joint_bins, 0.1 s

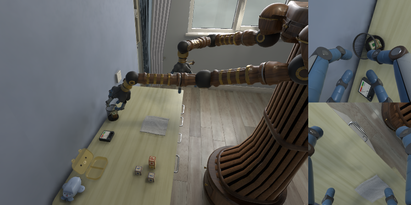R joints 55 74 -90 120 76 -98 -26, 585 -220 939, 0 0 -100, 0 100 0, 195, tips 0 -110 179, 109 0 179, 0 109 179, -109 0 179. L joints -35 64 64 56 -37 -61 41, 1021 64 901, 59 -12 -80, -46 -86 -21, 52, tips 0 36 179, 36 0 179, 0 -36 179, -36 0 179. Torso joints 323. Camera 543 968 1588, 17 -80 -57, -98 -20 -2

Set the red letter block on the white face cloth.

128 128 128 128 128 128 128 255 128 128 128 128 128 128 128 128 128 128 128 128 124 127 133 142 125 117 126 69 128 128 128 128 128 128 128 128 128 128 128 128 128
